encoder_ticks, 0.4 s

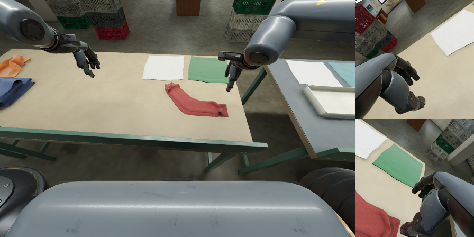R joints 116 90 -108 121 -104 64 -108, 510 -213 970, 0 0 -100, 97 -25 0, 70, tips 17 4 123, 27 90 125, 6 90 124, -16 90 121. L joints 65 106 -58 109 -91 58 -149, 538 340 1005, 0 1 -100, -100 -9 -1, 36, tips 17 -21 123, 26 -73 125, 6 -73 125, -15 -73 121. Torso joints 563. Base. Head 0 58. Camera 119 0 1304, 53 0 -85, 0 -100 0
3368,3070,815,3426,865,2778,824,70,17,4,123,27,90,125,6,90,124,-16,90,121,2789,3255,1387,3285,1015,2707,357,36,17,-21,123,26,-73,125,6,-73,125,-15,-73,121,563,0,0,2048,2048,2708

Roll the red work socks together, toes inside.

3367,3069,814,3424,866,2777,823,70,17,4,123,27,90,124,6,90,124,-16,91,121,2804,3191,1395,3282,949,2751,439,59,17,-7,123,27,-87,125,6,-87,124,-16,-87,121,563,0,0,2048,2048,2708
